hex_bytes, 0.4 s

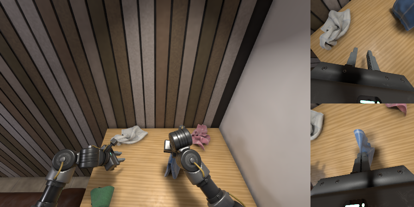R 96 634 398, -1 95 32, 99 4 -10, 2. L -183 671 396, 39 78 49, 57 21 -79, 28. Base. Head 0 38. Camera 1610, 0 62 79, 100 0 0

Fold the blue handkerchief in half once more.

800800800800800800FFF800800800800800800BE2800800800800800
